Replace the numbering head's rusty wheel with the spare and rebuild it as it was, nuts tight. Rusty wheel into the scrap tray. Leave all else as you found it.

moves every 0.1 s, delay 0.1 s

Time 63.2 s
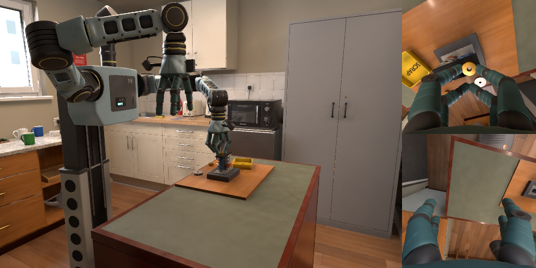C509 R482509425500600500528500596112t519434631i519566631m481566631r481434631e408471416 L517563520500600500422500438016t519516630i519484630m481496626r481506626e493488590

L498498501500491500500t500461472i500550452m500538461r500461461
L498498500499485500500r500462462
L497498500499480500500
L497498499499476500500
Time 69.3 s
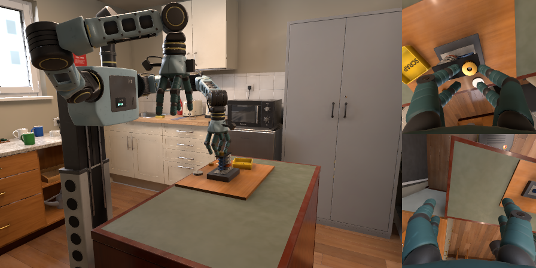C509 R482509425500600500528500596112t519434631i519566631m481566631r481434631e408471416 L517562520500600500426500433030t518523631i519477631m481477631r481523631e493488590

hold
Lt500495500i500505500m500506500r500494500
L499499501500499500500t500489500i500511500m500512500r500488500
L499499501500498500500t500489500i500511500m500512500
L498499500500496500500t500499500i500503499m500503499r500497499
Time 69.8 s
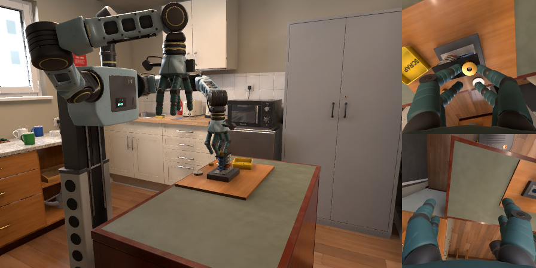C509 R482509425500600500528500596112t519434631i519566631m481566631r481434631e408471416 L517562520500600500426500433020t518518631i519482631m481483631r481517631e493488590

L498500500500488500500t500491495i500515493m500513493r500488493
L497500498500478500500t500482490i500529484m500524485r500476485
L496500496500460500500t500478488i500534479m500529481r500471481
L495499493499445500500i500533481m500521486r500479486
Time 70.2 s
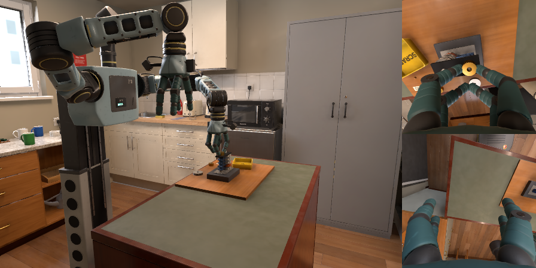C509 R482509425500600500528500596112t519434631i519566631m481566631r481434631e408471416 L517563519500600500438500421017t518517630i519484630m481495626r481506626e493488590

L496498491499434500500t501477489i500534480m500523486r500478486
L498498490499430500500
L501498490500429500500m500522486
L503498490500428500500e498495485
